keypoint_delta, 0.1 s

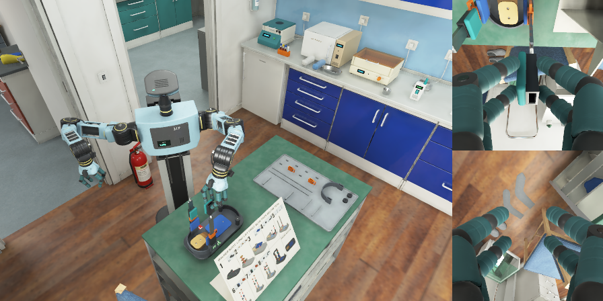R -646 1081 967, 0 100 0, 100 0 1, 37, tips 19 -27 132, 19 27 131, -19 27 131, -19 -27 131. L -60 957 748, -22 95 -23, 73 0 -68, 16, tips 19 17 131, 19 -16 131, -19 -17 131, -19 17 131. Base. Camera 1314, 0 67 74, 100 1 0

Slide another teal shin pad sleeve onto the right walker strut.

R500500500496500500505500500i500500500m500500500r500500500 L500504499t500500499i500500500m500520491r500480491 B500500500
